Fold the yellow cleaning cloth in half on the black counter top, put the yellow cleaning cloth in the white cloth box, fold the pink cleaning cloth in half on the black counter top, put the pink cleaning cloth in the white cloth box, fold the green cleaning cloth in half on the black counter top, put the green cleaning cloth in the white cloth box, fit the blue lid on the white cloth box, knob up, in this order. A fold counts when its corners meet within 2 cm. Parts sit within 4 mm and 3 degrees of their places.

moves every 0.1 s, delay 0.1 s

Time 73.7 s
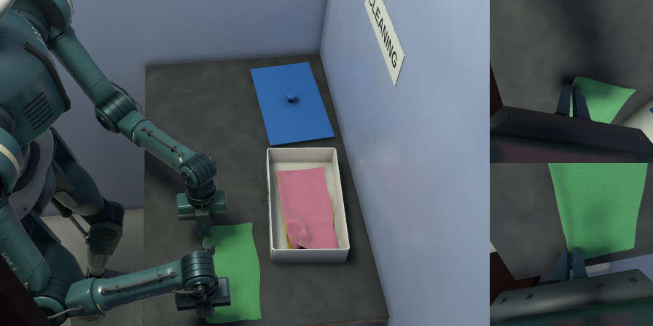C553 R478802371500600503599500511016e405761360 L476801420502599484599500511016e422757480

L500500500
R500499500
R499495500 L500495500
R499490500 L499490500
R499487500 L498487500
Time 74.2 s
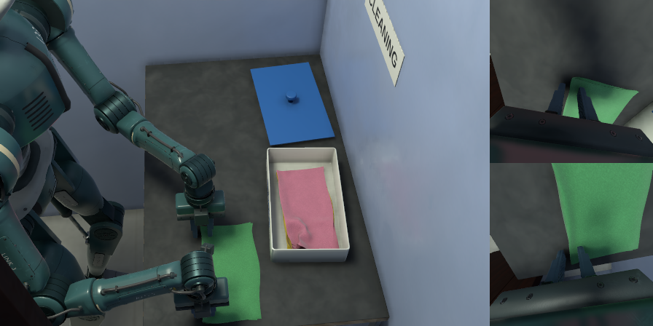C553 R478800371500600503599500511024e406761360 L476799420502599484599500511024e422757480

R499487500 L498488500
R499492500 L499492500
hold
hold
R500500500
R500501500 L501501499
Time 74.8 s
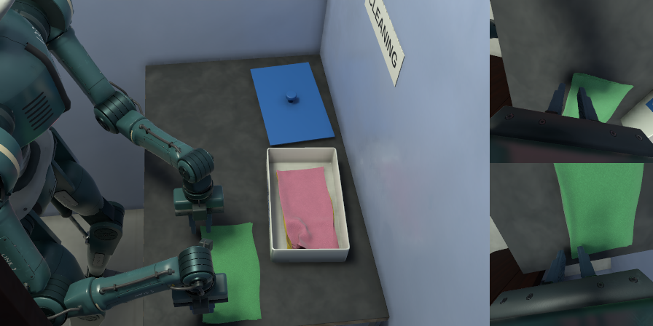C553 R478797371500600503599500511024e406760359 L476795420502599484599500511024e422757480

R500508500500502500500 L501507499500502500500
R500515500500504500500 L501514499500505500500
R500518500500505500500 L500518500500505501500
R501516500500504500500 L501515500500504500500
R501511501500503500500 L501511499500503500500
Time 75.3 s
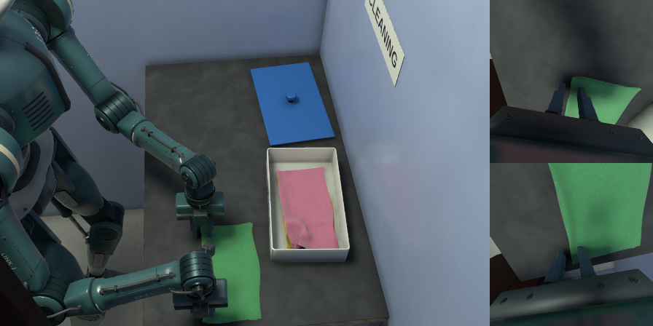C553 R478802371500600503600500505024e405761360 L476801420500599485600501505024e422756480

R500508500 L500507499
R500507500
R500506500 L500506500
L500505500
R500505500
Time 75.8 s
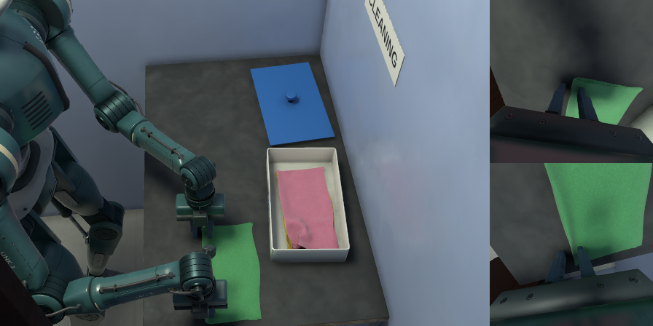C553 R478803371501600502600499503024e405762361 L476801420501599485600500503024e422756480

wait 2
R501506500501500501492 L501505500500500501492
R502506500 L502506500
R503505500500499501487 L503505500500500501488
R502505500 L503504500
R502505500500500502491 L502505500500500502495
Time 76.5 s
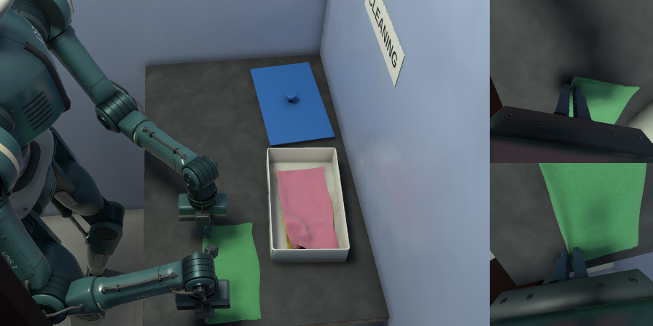C553 R479803371501600502600499504008e406761361 L478801420501599485600499503007e423756479

R503505500 L503505500
R502505500 L503505500
R502505500
R502504500
hold
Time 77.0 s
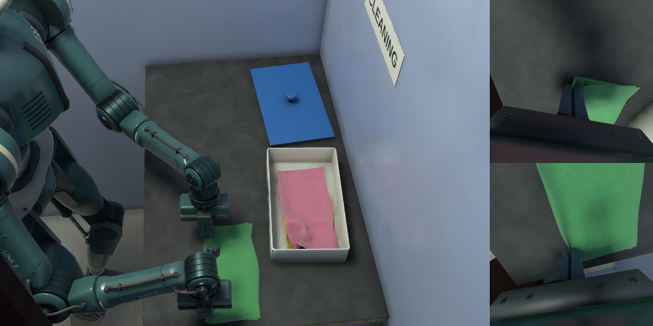C553 R480803371500600502600500503002e407761362 L478801419500599485600501503002e424755479

hold
R507491500501500496500 L508491500500500495500e506500508
R513476501501500492500 L515476500501500491500e510498511
R518461501501500488500 L519461501501500488490e512495507
R519453502501500487500 L519454501501500487500e511492504
R522450504502500487500 L522450503501500485500
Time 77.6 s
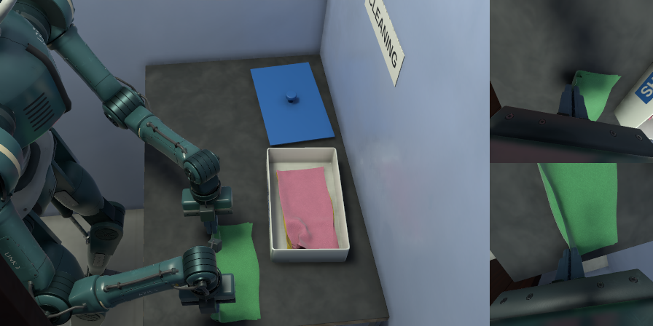C553 R485794372510599503599490503002e408761361 L483793420510598486599490503002e428754482

R525450507502500487500 L526451506502500485500
R528451510501500487500 L529452510502499486500
R531452513501500487500 L532452513501500487500
R534457520501500487500 L535457520501500488500
R536464526502500488500 L538464526501500488500e519487518
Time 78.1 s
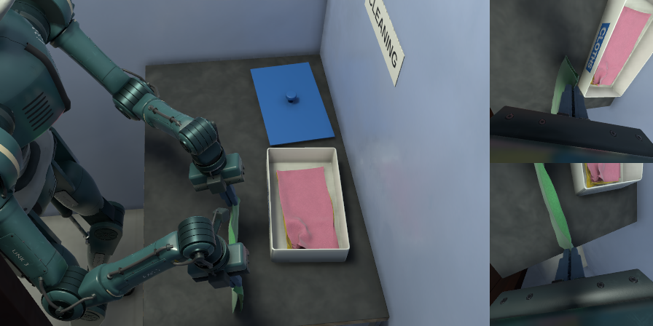C553 R500766377535594506594465502002e420755364 L498764425537592488593463503002e437746485

R536473532502500489500 L539474532500500489500e516491525
R536481536502500489500 L539482536500501489500e512495528
R534489539501500490500 L539490540499501490500e508498530
R533494539501500491500 L538496540499502491500e503502526
R534499538502500491500 L538500539499502492500e501502522
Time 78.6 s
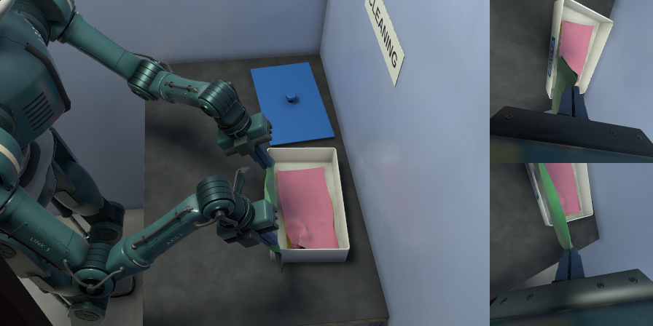C553 R518755395551585509586448501002e431750375 L518753443553584488584446502002e443744498

R535502535502500492500 L538504536500501492500e502499520
R537506530502500493500 L540506531500500492500
R539508526501500493500 L541508526500501493500
R540512519501500494500 L542511519500501494500
R541514512501500495500 L541514513500500495500
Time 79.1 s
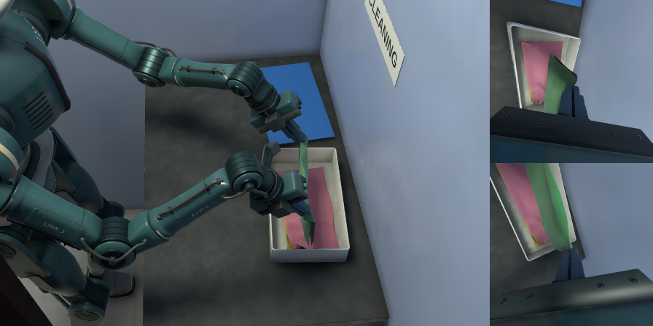C553 R535756411561579511579439499002e437746385 L537755459563577486578437500002e445742505

R540516507501500496500 L539516507500500496500
R537517505500500496500 L536518504500500497500
R529522503500500498500 L528522503500500499500
R517528502500500501500 L516527502500500501500
R498533500499500507500 L497531500499500506500
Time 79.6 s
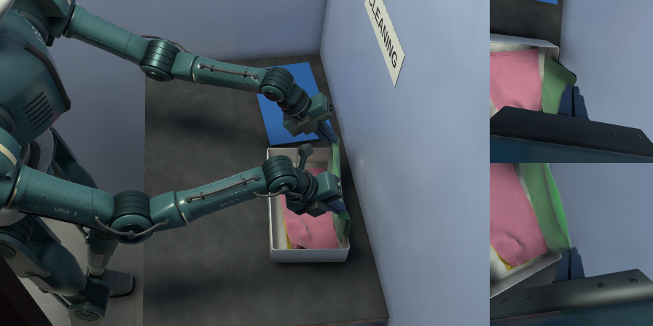C553 R556766416565575512576435499002e447732393 L557765464566574487574433500002e451731498

R480534499499500511500 L479533498499500511500
R470533499499500514500 L469532498499500514500
R467531499499500515500 L467530499499500515500
R467529500498500516500 L466529499498500516500e494511505
R466529500498500517500 L465528499498500517500
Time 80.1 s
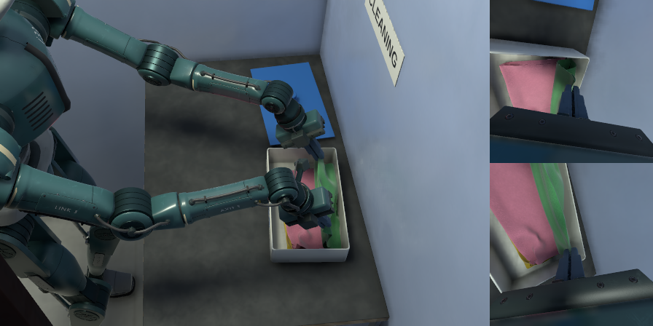C553 R544783416547587511588452501002e444738394 L546781464550585485587450501002e448737499

R467526500499500516500e496506498 L467526500498500516500
R470525500499500515500e496505497 L470523500498500515500
R475520499499500512500e498504499 L475519500499500512500
R481516500499500509516 L481515499500501509516
R489509500499500505500 L489509499500501505500
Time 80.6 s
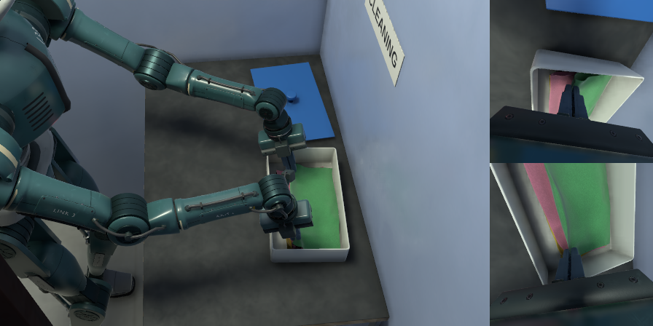C553 R529795416524597508597475502002e442740393 L531794464527595482596473502002e445741500

R496504500 L496504500
R500500500500500501500 L500501501500499501500
hold
R500500500 L500499500500500500500
hold
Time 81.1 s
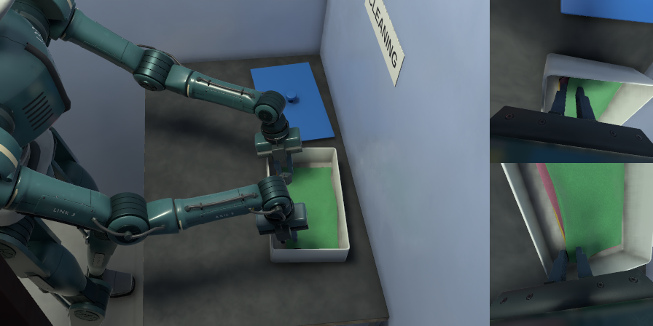C553 R527796416521597507598479502018e443740394 L529795464524596482597476502018e445741500

L500500500
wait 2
R500500500
hold
R500498500 L500498500
R498486500500500498500 L499486500500500498500
R496472500501500495503 L497472500500500496503
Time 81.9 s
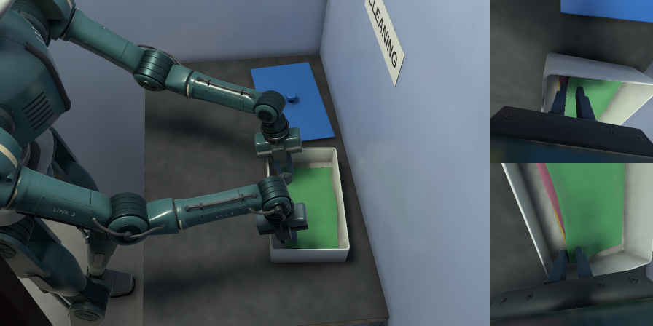C553 R527796416521597507598479502018e442741393 L529795463524595482597476502018e445741500

R494459501501500493500 L495458501501501493500
R492454500500500493503 L495453503501503492505
R488463498500500493500 L498462511503509492500
R485478496500500494504 L500476519505514494506
R484491495500500496500 L502488523506517495500e501497524
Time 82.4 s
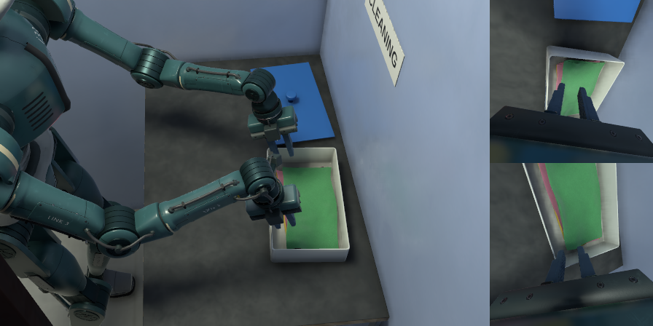C553 R522776415533594508594466501028e435749388 L526775466534592483593464493030e442744509

R484496495501500496503 L503493524505518495505
R484499495501500497500 L503497524505518495500
R484500495500500497504 L503498523506518495506
R485501495500500497500 L503499523506518495500
R485502495500500497504e485511490 L503499524506518495505
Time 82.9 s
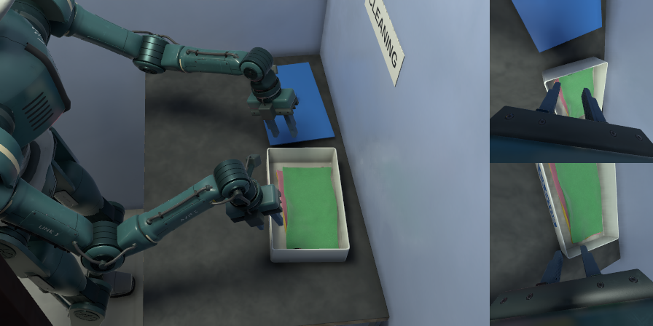C553 R514775412540591509592460501035e427756384 L528772479537591481582459459043e442743520

R485501495500500497500e485509489 L503500524506517494500
R485501496500500497503 L503500524507517494504
R486501496500500497500 L503501524507517495500
R487501496501500498503 L503501524507517495503
R488501495501500498500 L503502524506517495500
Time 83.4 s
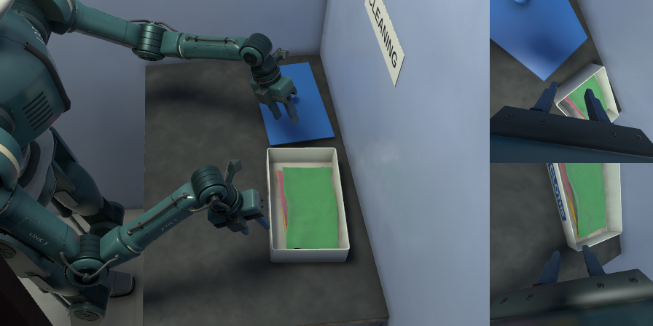C553 R506775410545589509589455501045e419761380 L529772491539590480560459431055e440741530

R488501495500500498503 L503503523506518495500
R488500496500500498500 L502504524507518495500
R488500497500500498500 L503505524507517494504
R489501497500500498500 L503506524507517494500
R490501497500500498504 L502507523507517495500
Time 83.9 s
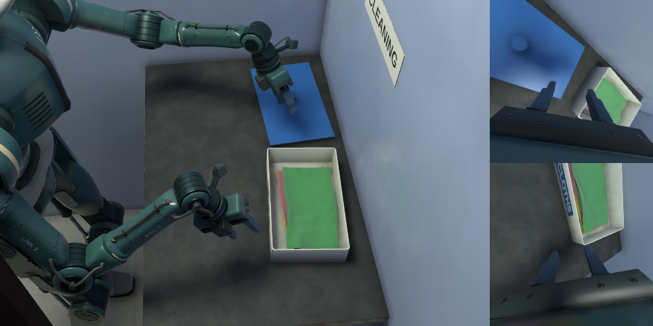C553 R500775407548587510587451500048e412764377 L530774503542588479531464412059e437740538

R491501497500500498500 L502507524508517495500
R491500497500500498500 L502509524508517494500
R491500497500500498500 L503509524507517494500
R492501497500500498504 L503510524507517494500
R493501497 L503509523508517494500
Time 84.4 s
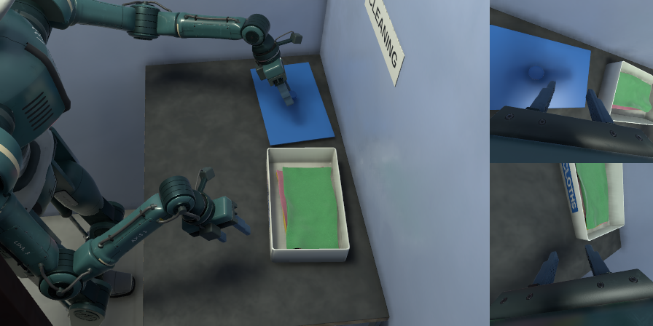C553 R495775406551585510586448500052e407766376 L531778515543587478502475403059e435738543

R492500497500500499500 L502510523508517494500
R492500498501500499500 L502509523507516494500
R493500498501500498503 L502509522507516495500
R493501498 L502508520507514495500
R494501498500500499500 L502507517506512495500
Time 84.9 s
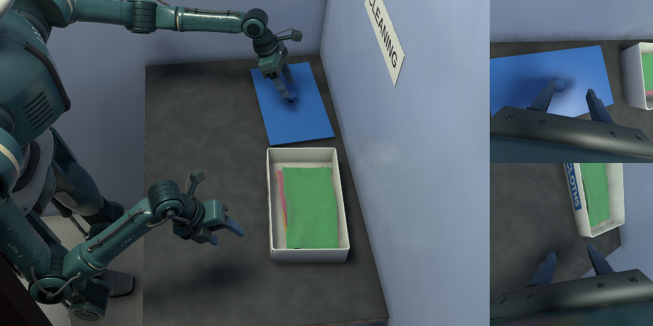C553 R491775404554583511584446500059e401767374 L532783528545586476468491406059e433736547

R496501499500500499500 L501507514505510496500
R497500499 L501505511504508497500
R498500499 L501502506
L501500503501501500500
hold
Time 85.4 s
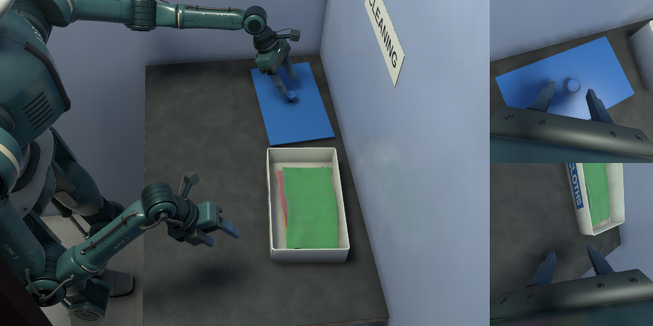C553 R489776403555583511583445500059e399768373 L533786533546585476455499411059e433736548

hold
hold
hold
L503509495
L505518492
L507522490
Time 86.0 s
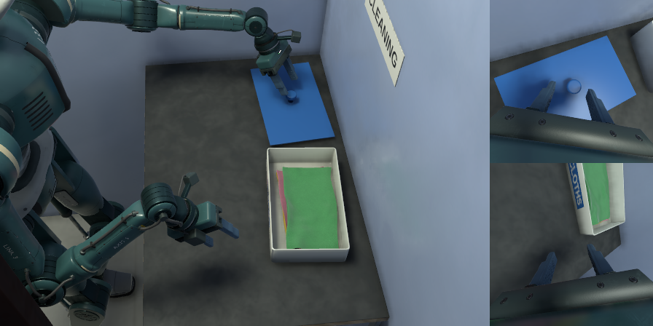C553 R489776403555583511583445500059e399768373 L534789532546585476455499411059e434737546

L507521493
L507518494
L506514496
L503508498
hold
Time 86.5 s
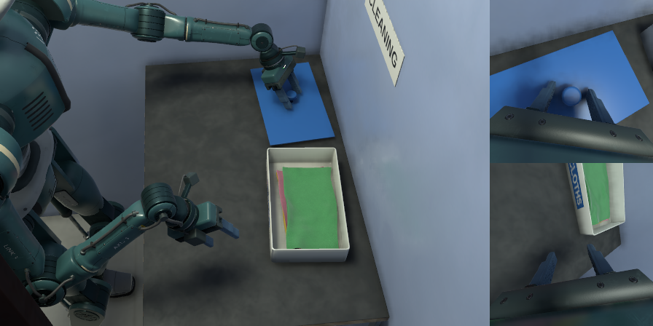C553 R489776403555583511583445500059e399768373 L538797529546585476455500411059e438737539

hold
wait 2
L500501500500500500460
L500501500500500500460
L500501500500500500460
L499501499500501500460
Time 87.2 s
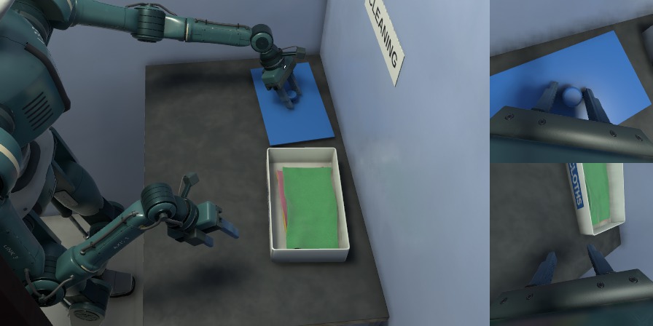C553 R489776403555583511583445500059e399768373 L538797530547585477455500411041e438737539

L499501499500501500460
L500501500
hold
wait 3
L501487500
L501472501
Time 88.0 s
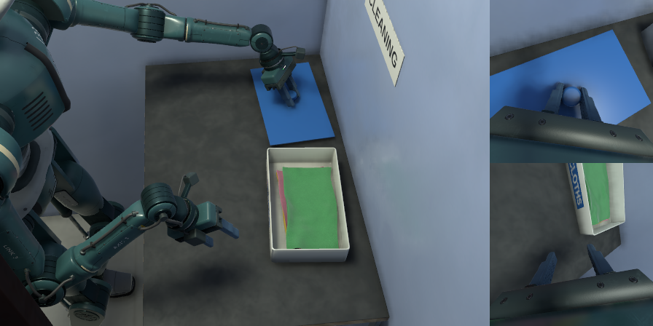C553 R489776403555583511583445500059e399768373 L537796529546586476455500411030e438737540

L502459501e498488517
L501457499
L502460490
L502468478499501500500
L502479466
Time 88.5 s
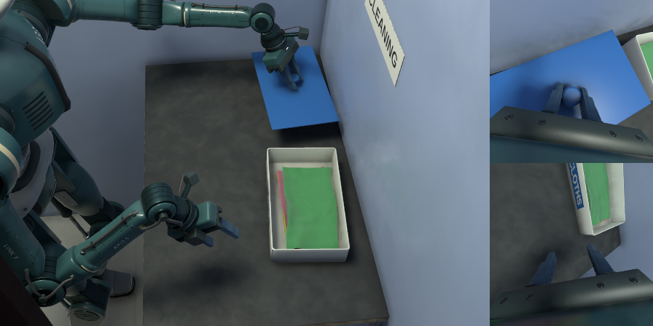C553 R489776403555583511583445500059e399768373 L538776525546585476454500411030e438732545

L502489459500502500500
L502495454500503500500
L502498454500503500500
L501499454500503500500
L501499454500503500500
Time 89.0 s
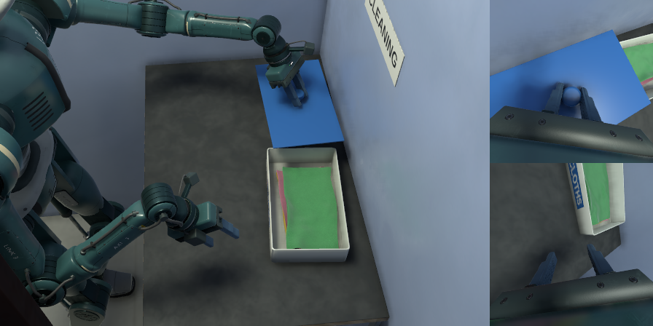C553 R489776403555583511583445500059e399768373 L539774502545586474451500413030e442734537

L501499453
L502500454500502500500
L501499454500503500500
L501499455500503500500
L501499454500502500500
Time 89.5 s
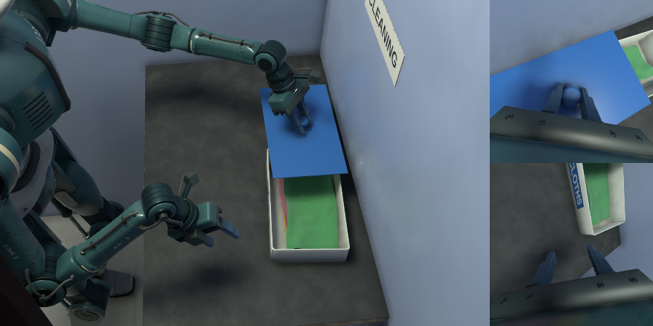C553 R489776403555583511583445500059e399768373 L540774480544586473447500415030e447734526

L502499454499502500500
L501500454500503500500
L501500455500503500500
L501499454500502500500
L501500455500502500500
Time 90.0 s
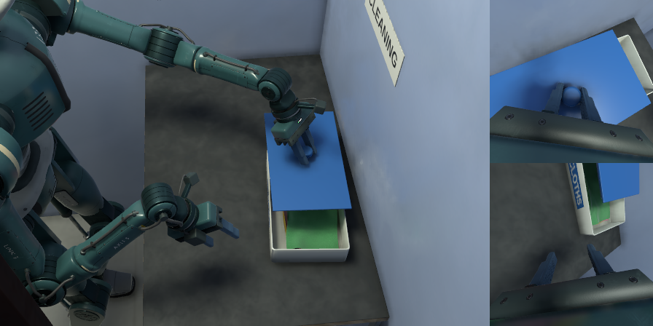C553 R489776403555583511583445500059e399768373 L541774454542586470443499418030e452730506

L500501457500502499500
L500504462500502499500
L500510474
L500514487500501500500
L499511497
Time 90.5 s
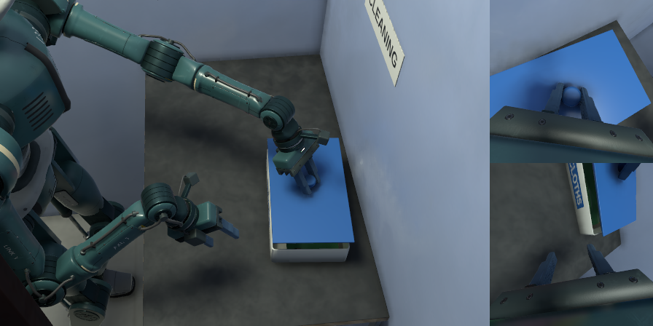C553 R489776403555583511583445500059e399768373 L542778438542585469441500419030e453725490

hold
L500500500
hold
hold
L499500500
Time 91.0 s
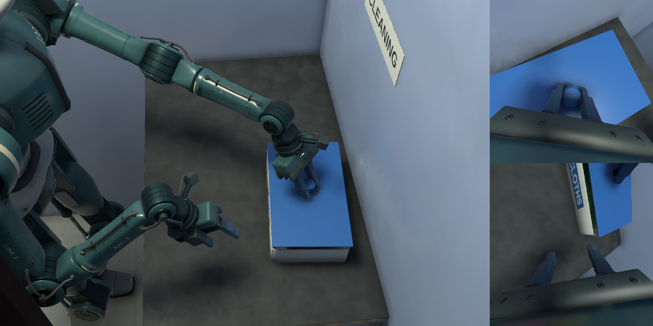C553 R489776403555583511583445500059e399768373 L542779438542585469441500419030e453725490

L498502500
L498505501
L499505501
L500506500
L500506500
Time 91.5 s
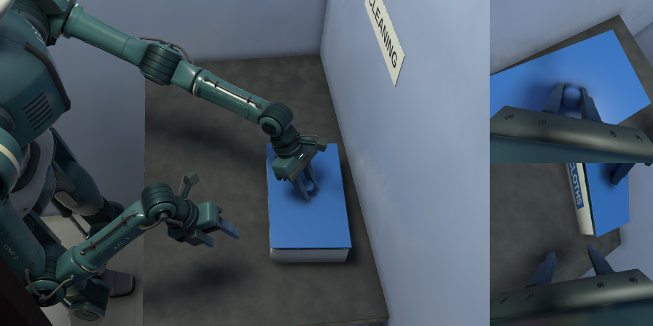C553 R489776403555583511583445500059e399768373 L541781438542585469441500419030e452726490

L500507499
L500507500
L500504500
hold
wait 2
L500501501500500501524
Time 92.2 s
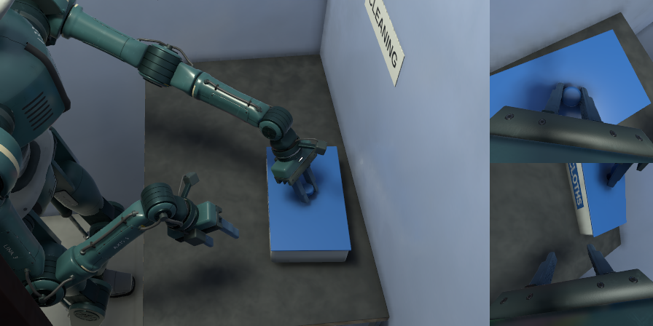C553 R489776403555583511583445500059e399768373 L541783437542585469441500419030e452726488

hold
hold
L499501500500500500500
hold
hold
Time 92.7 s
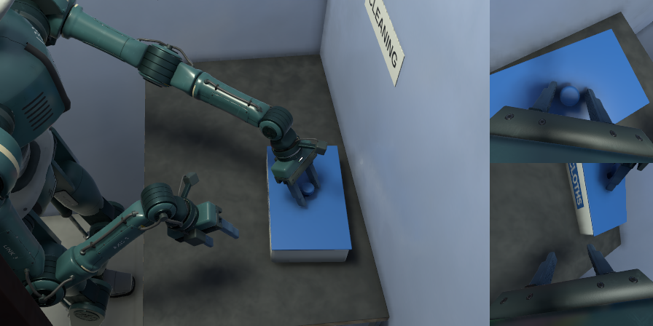C553 R489776403555583511583445500059e399768373 L541783437542585469441500419054e452726488

L500499501
L497490503
L493479507500500500503e501509527
L487471514
L482470519500500500506
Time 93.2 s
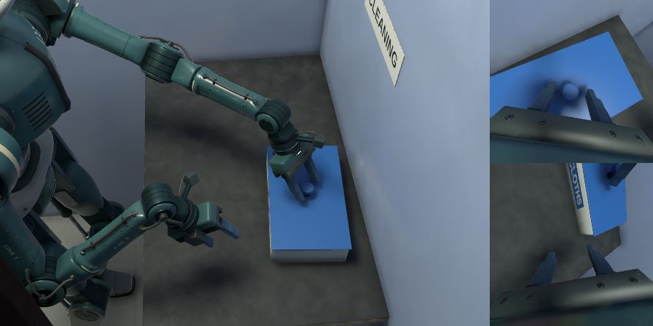C553 R489776403555583511583445500059e399768373 L539778440542585469441500419057e452728494

L478474524
L477479527499500500504
L478484526
L481487522500500501503
L485490518
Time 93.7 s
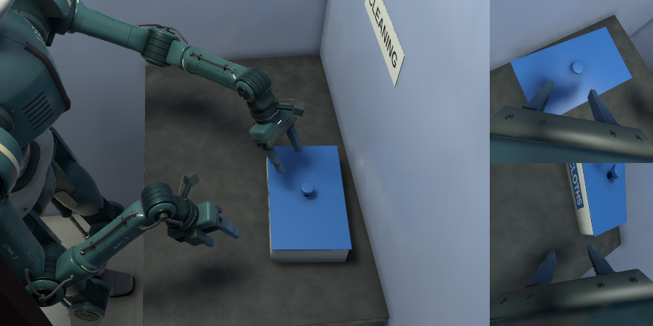C553 R489776403555583511583445500059e399768373 L526766453542585469441500419070e447736517

L489492514
L493496508
L498498503
hold
hold
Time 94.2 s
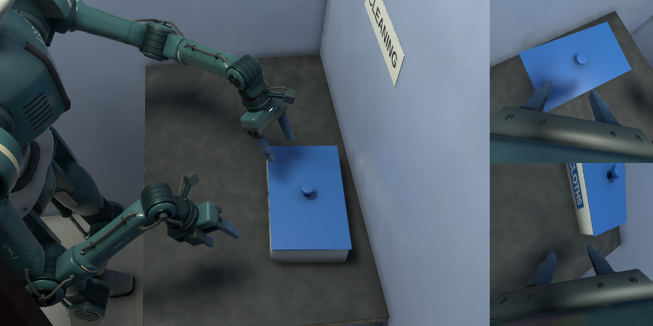C553 R489776403555583511583445500059e399768373 L523764457541586469441500419070e446737522

hold
hold
hold
hold
hold
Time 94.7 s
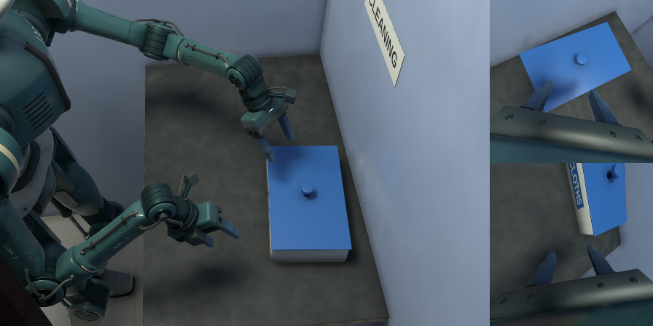C553 R489776403555583511583445500059e399768373 L523764457541586469441500419070e446737522

hold
hold
hold
hold
hold
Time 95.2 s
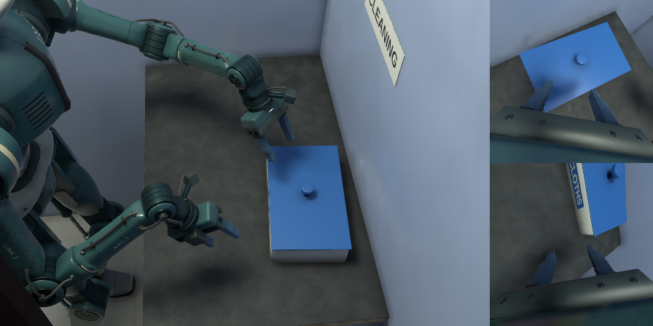C553 R489776403555583511583445500059e399768373 L523764457541586469441500419070e446737522

done
